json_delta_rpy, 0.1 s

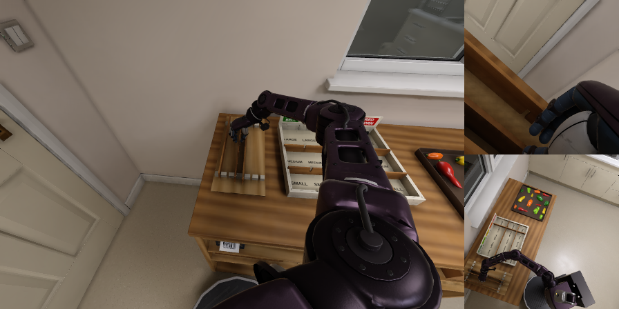R 539 -370 67, 0 0 -100, 65 76 0, 11, tips 13 28 104, 18 51 106, 3 51 105, -11 52 102, -24 53 92. Base. Head -34 49. Camera 115 -48 585, 54 -37 -75, -56 -83 0

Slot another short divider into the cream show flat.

{"arm": {"position": {"x": 0.0, "y": -0.4, "z": 0.2}}}
